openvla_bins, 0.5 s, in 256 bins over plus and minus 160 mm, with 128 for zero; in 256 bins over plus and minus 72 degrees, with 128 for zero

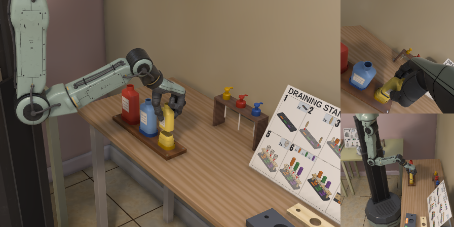R -10 4 1716, -1 87 49, 80 -28 53, 28, tips 21 32 148, 31 79 149, 9 79 149, -13 52 68. Base. Camera 983, 2 -87 -49

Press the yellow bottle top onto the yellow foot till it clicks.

127 131 131 128 127 127 32 128 128 128 128 128 128 128 128 128 128 128 128 128 128 128
